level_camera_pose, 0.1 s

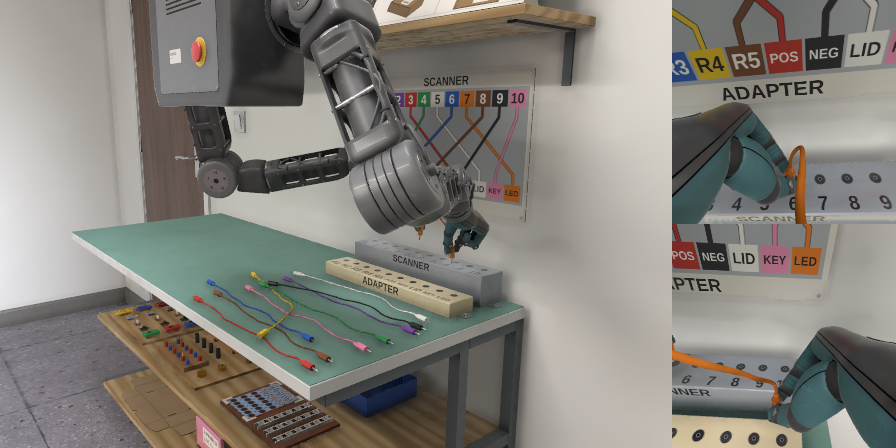R 261 299 1201, -19 86 48, 91 -3 42, 2, tips 16 32 125, 16 54 126, 6 44 66, -10 42 59. L 208 285 1376, 37 90 -24, -56 1 -83, 0, tips 15 -38 124, 16 -59 126, 7 -45 64, -10 -43 56. Base. Camera 444, 0 20 98, 100 0 0
R565575550481586548591497542002t500500500i500500500m500500500r500500500 L552571594537590476444501417000t500500500i500500500m500500500r500500500 B500500500

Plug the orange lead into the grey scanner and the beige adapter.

R567583550479584551592498540000t502512497i500496498r500501499 L561575593544585472447500415000t501486495i502513495
